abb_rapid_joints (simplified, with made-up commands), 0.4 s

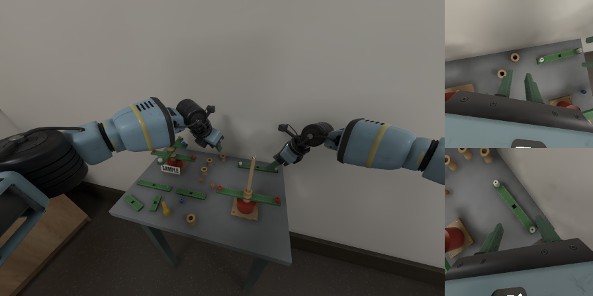R joints 122 41 -107 79 -74 47 -21, 658 -213 868, 30 39 -87, 79 -61 0, 69. L joints 119 16 -92 68 -97 60 17, 689 24 926, 39 -31 -87, -61 -79 1, 26. Torso joints 383. Base. Head 0 38. Camera 209 0 1298, 79 0 -62, 0 -100 0
T_ROB_R: MoveAbsJ [122.3,41.2,-107.4,79.1,-73.9,47.2,-20.5], v10, fine, tool0;
T_ROB_R: g_MoveTo 68.5;
T_ROB_L: MoveAbsJ [119.2,15.7,-92.0,68.0,-96.6,59.8,16.7], v10, fine, tool0;
T_ROB_L: g_MoveTo 26.2;
Set_torso [382.8];
Set_base [0.0,0.0,0.0];
Set_head [-0.2,38.3];

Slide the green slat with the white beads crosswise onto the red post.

T_ROB_R: MoveAbsJ [118.0,37.3,-102.7,69.1,-63.8,55.3,-46.7], v100, fine, tool0;
T_ROB_L: MoveAbsJ [119.2,15.7,-92.0,67.9,-96.6,59.8,16.7], v10, fine, tool0;
